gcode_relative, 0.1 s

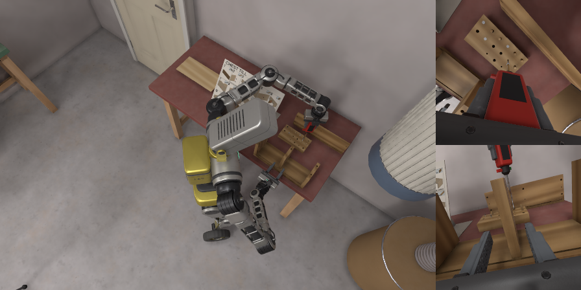R 362 28 76, 72 70 0, 70 -72 0, 50. L 548 190 223, 0 0 -100, 96 -26 0, 42. Base. Camera -17 -509 1580, 4 43 -90, 99 -12 -2

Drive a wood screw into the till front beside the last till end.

T1 G91 G1 X2.6 Y2.0 Z0.4
T2 G91 G1 X0.0 Y0.0 Z0.0 A0.0 B0.0 C0.0 S31.9
